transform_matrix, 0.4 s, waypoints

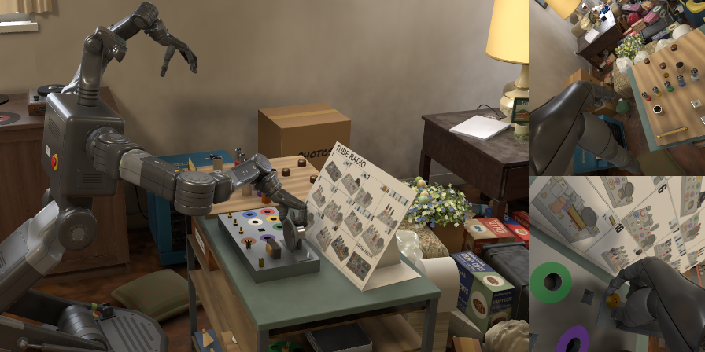R 513 -468 62, -14 -36 -92, 93 -37 1, 4, tips 4 33 125, 26 59 126, 7 45 69, -10 42 61, -21 40 56. L 434 192 404, 0 0 -100, -100 0 0, 96, tips 15 12 123, 21 -106 124, 4 -106 125, -13 -107 122, -28 -104 102. Base. Camera -415 -1997 1006, 44 81 -39, 88 -47 1
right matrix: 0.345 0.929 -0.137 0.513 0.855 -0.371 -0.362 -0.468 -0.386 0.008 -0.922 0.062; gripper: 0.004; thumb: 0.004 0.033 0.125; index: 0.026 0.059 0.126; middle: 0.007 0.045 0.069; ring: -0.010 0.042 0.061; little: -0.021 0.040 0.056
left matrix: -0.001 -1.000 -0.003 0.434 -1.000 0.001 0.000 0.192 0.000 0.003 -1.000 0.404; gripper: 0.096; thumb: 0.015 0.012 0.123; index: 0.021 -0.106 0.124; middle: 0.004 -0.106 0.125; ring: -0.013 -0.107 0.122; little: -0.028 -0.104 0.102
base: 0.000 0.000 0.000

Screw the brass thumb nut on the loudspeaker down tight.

right matrix: 0.345 0.928 -0.140 0.513 0.855 -0.372 -0.362 -0.468 -0.388 0.005 -0.922 0.061; gripper: 0.000; thumb: 0.020 0.045 0.120; index: 0.019 0.047 0.120; little: -0.021 0.040 0.055
left matrix: -0.001 -1.000 -0.002 0.434 -1.000 0.001 0.000 0.192 0.000 0.002 -1.000 0.404
base: 0.000 0.000 -0.001
